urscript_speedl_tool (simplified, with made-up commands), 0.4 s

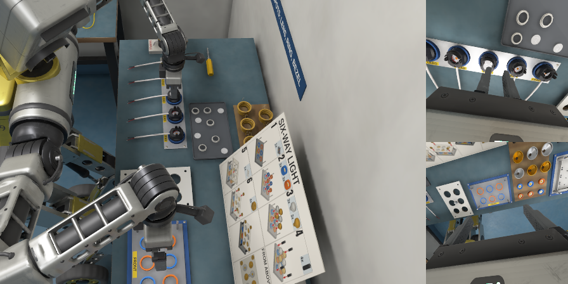R -50 770 287, 0 100 0, 11 0 -99, 110. L -56 1007 875, 0 100 0, 6 0 -100, 25. Base. Camera 1081, 6 83 56, 100 -7 0

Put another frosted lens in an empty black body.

right: speedl(in_tool([0.000, 0.000, 0.000, 0.00, 0.00, 0.00]), a=5)
right: rq_move(0)
left: speedl(in_tool([0.132, 0.171, -0.004, -0.02, -0.01, 0.29]), a=5)
left: rq_move(187)
set_base([0.000, 0.000, 0.000])
